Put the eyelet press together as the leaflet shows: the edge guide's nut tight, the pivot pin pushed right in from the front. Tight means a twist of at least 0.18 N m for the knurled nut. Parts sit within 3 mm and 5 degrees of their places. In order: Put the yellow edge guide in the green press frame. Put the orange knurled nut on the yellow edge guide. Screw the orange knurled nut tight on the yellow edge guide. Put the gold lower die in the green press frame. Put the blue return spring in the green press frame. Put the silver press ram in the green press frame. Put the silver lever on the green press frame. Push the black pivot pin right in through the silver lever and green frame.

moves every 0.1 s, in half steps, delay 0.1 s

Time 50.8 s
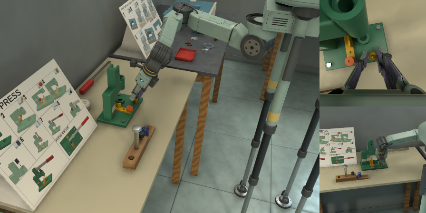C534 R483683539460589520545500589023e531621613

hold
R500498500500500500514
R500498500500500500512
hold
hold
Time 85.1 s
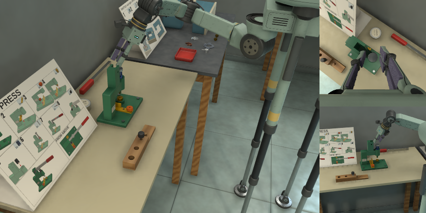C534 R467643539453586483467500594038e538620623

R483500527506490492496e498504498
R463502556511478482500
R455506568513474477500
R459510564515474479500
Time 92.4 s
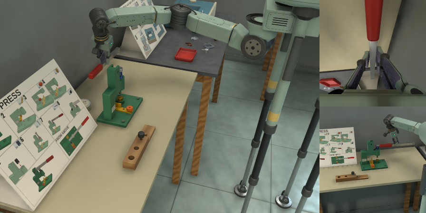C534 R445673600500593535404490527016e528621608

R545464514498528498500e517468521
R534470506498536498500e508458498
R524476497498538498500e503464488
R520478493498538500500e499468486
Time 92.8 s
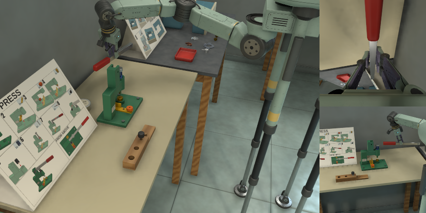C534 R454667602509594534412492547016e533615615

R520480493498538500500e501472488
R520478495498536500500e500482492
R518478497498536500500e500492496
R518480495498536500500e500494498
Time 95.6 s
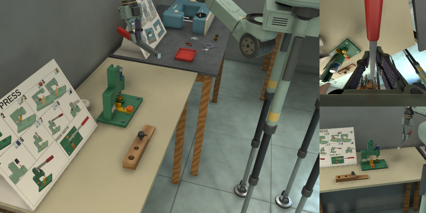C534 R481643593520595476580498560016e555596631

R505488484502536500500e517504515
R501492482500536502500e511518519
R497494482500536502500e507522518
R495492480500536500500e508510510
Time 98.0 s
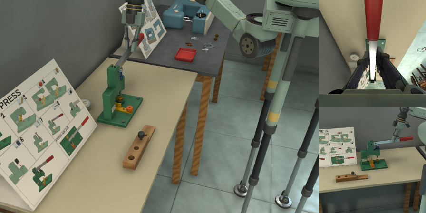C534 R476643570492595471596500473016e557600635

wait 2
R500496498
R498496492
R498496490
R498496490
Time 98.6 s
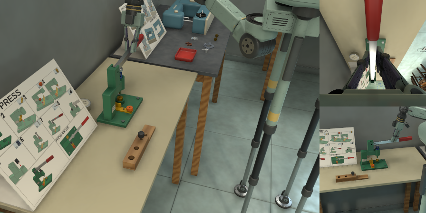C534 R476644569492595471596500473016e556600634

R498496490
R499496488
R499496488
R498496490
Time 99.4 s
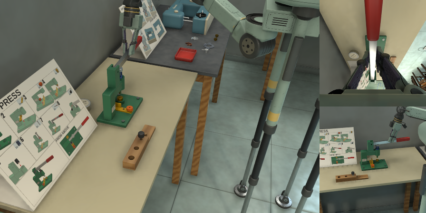C534 R474644564492595471596500473016e553599632

R498496490
R498496490
R498496490
R502494500
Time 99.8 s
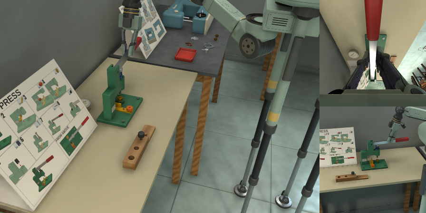C534 R474644562492596471596500473016e552599631

R502494502
hold
hold
R500496500
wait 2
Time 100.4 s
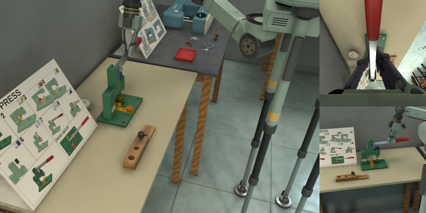C534 R474644562492595471596500473016e552599631

R500498500500502500500
R502500500496502502500
R502502500494500502500
R500502500494500502500
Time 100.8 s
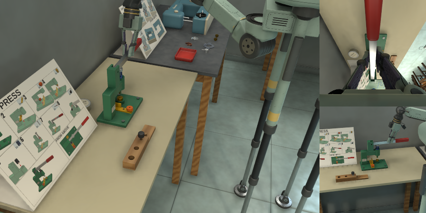C534 R474645562491595469596500472016e553600632

R500500500
hold
hold
R502500500500500500518
hold
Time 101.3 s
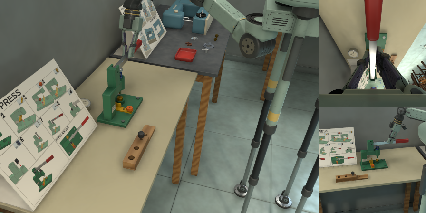C534 R474646562491594467596500473016e553601633

hold
R500500500
hold
hold
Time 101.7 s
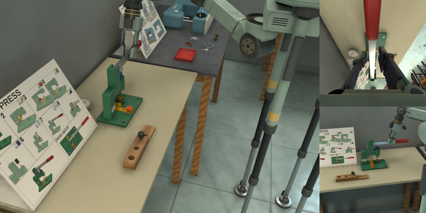C534 R474646562491594467596500473034e553601633

hold
hold
R500486500
R500450500
R500434500
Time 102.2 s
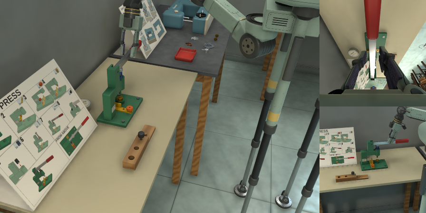C534 R474643562491594467596500473034e553601633

R502458498
R500488500
hold
hold
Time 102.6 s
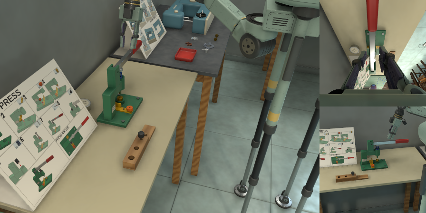C534 R474636562491594467596500473034e554597631

hold
hold
R500502500
hold
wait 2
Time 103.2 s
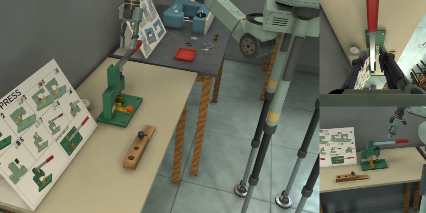C534 R474636562491594467596500473034e554597631

R505500480504484500500
R510500460508470500500
R512502452510464500500e455520468
R512502454512464501500e453526466
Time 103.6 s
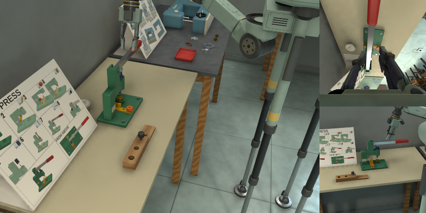C534 R475636557495595470599501487034e551597628

R510502454510464498500
R512498454510464498500
R512500454510464500500
R510500454510464502500
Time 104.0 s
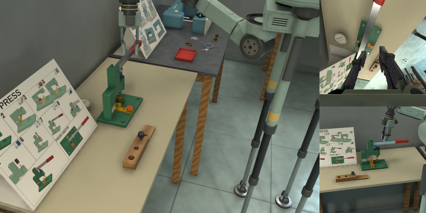C534 R478636547503597477599500514034e542600620

R510500454510464504500
R512500454510464504500
R512500454510464504500
R510500456510464504500
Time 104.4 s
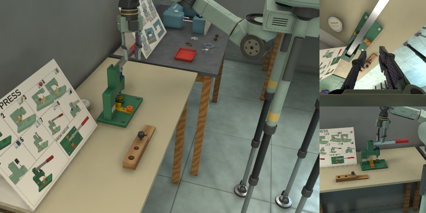C534 R480636537506599486591501541034e537598612

R510500456510464504500
R510500454508466504500
R510500454508466506500
R510500454508464508500
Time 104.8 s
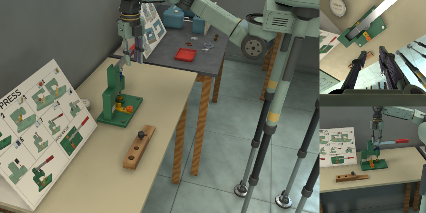C534 R482636527505600494577500563034e532597602

R510500454506462510500
R510500454506464508500
R510500454506464508500
R510500454506464508500
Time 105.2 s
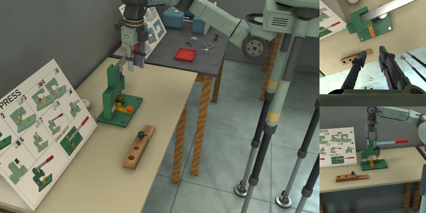C534 R484636517500600500557500582034e530596594

R510500454506464510500
R510500454504464510500
R510504456504466510500
R510510458504464510500
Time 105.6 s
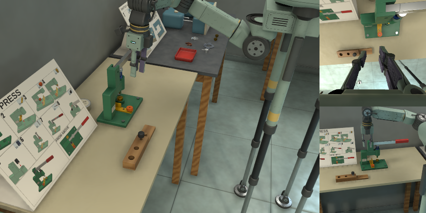C534 R486636508492600502533500595034e528595587

R508518462502464510500
R506526466500464510500
R505534470500464510500e488524497
R505536472500464510500
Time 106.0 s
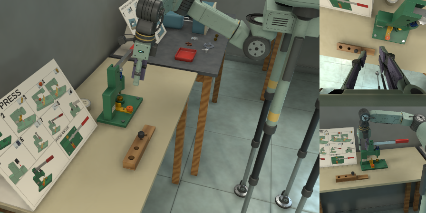C534 R488641500484599501506500600034e527596583

R505538472500464510500
R507538474498464510500
R507540472496464510500
R505540474496464510500
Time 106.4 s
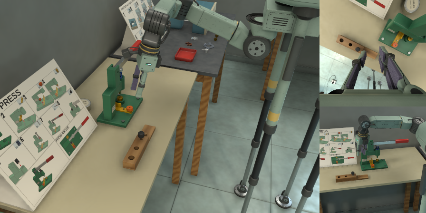C534 R489649494477597494479501598034e525601584

R505538474496464510500
R505538472496464510500
R505538472496464510500
R507538472494464510500
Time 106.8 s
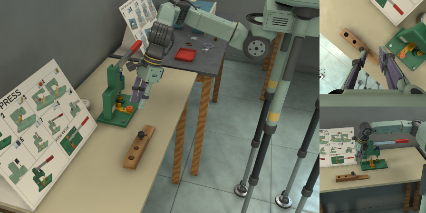C534 R490658488473595485453500588034e523607585

R507538472492464508500
R505538472492464508500
R505538472492464508500
R507538472492464508500
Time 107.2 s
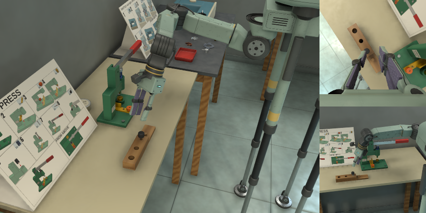C534 R492666482473592473431501572034e522614587

R507538474494464508500
R505536476494466506500
R503522484496478504500
hold
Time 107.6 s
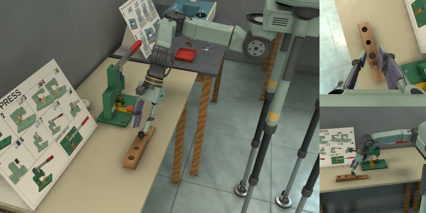C534 R493674476477590462415500552034e521622589

R502500500
hold
R500502500
R500506500
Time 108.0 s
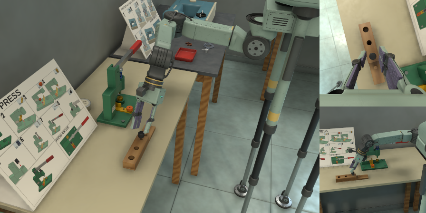C534 R493674476477589461414500552034e521623589

R500510500
R500510500
R502510500
R502512500
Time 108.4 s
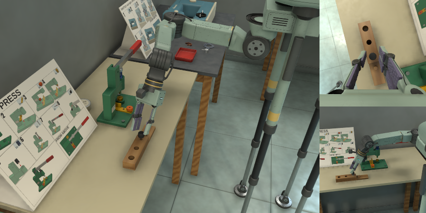C534 R493676476477589461414500552034e521624589

R500512500498500500500
R500512500
R500510500
hold
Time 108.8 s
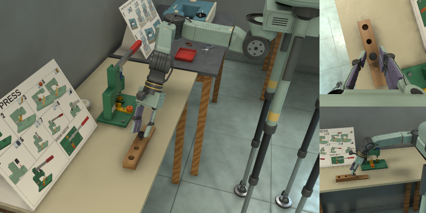C534 R493679476477589461414500552034e521626589

R500502500
hold
hold
R500500500500500500466
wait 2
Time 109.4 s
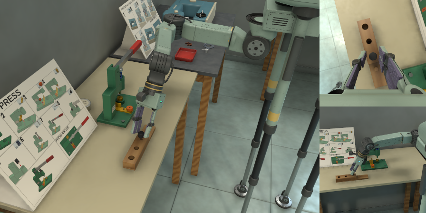C534 R493679476477589461414500552033e521626590

hold
hold
hold
hold
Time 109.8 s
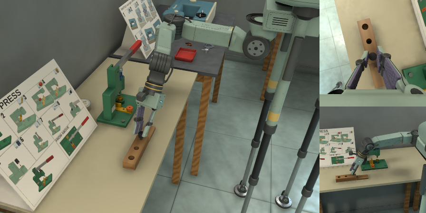C534 R493679476477589461414500552020e521626590

hold
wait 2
R500482500
R500466500
R500458500
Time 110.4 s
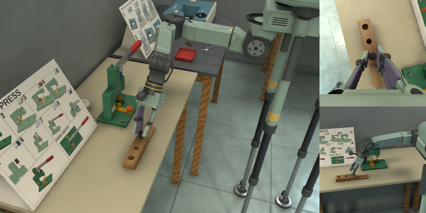C534 R493678476477589461414500552020e521625590

R500460500
R500476500
R500492500
hold
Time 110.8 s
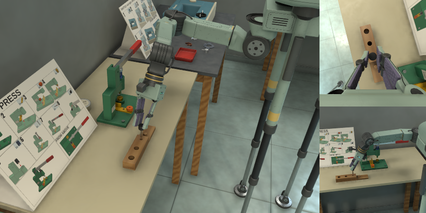C534 R493670476477589461414500552020e521622589

hold
R499494512514490501500
R499490524526480503500
R499488530530476503500
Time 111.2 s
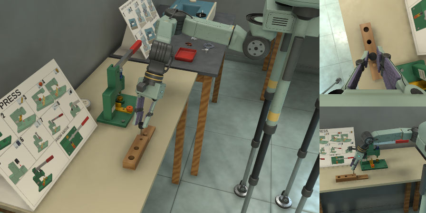C534 R493669478478591466412497547020e521620589

R499488530530476503500
R499486530530476505500
R499486530530476507500
R499486530530476507500
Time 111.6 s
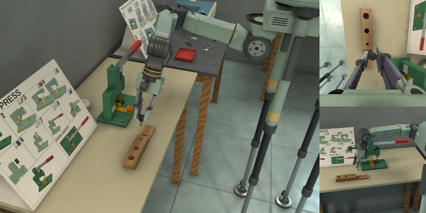C534 R493667484480596483405485528020e521613584

R499488528528476509500
R497488530528476511500
R497486530528476511500
R499486530527476513500
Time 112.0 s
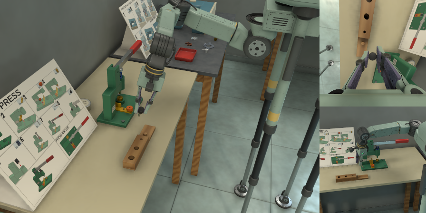C534 R493664491474597498404475506020e523606581

R499486528527476515500
R499486528527476515500
R497486528525478515500e506482496
R497486528523478517500e500504504
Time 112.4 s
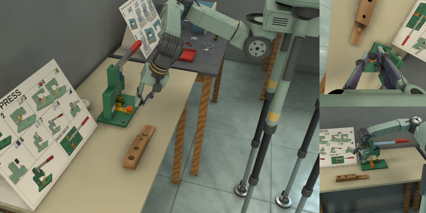C534 R492661497463592512408465482020e525600580

R497486528523476519500e500504510
R497486530523476519500e506488510
R497484528521476521500
R497486528521476523500e511482517
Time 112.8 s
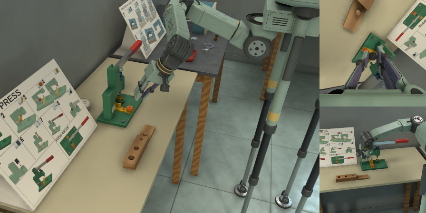C534 R491658503448583519418458460020e525599581

R497486528519476523500e503504522
R497486528519476523500e505500526
R497486528517476523500e511490527
R497484526517478525500e505502532
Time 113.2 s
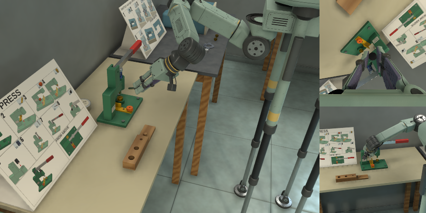C534 R491655509431570519436452440020e527597586

R497484528515476527500e506508536
R497486528513476527500e514494539
R499486526513476527500e514500543
R499484526511476527500e512512547
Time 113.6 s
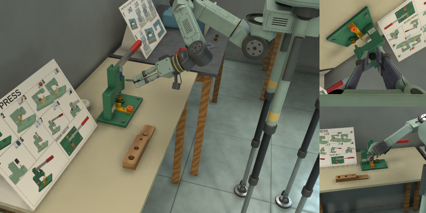C534 R490651515416553511458449425020e529596594

R495486526511478527500e516504549
R479492521507486516500
R465498514
R472500507
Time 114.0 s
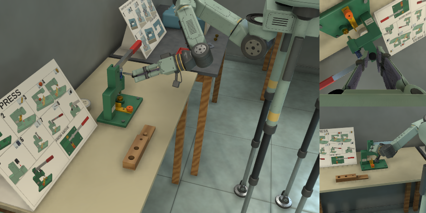C534 R487649520408539503476449417020e533597603

hold
hold
hold
R500500502
hold
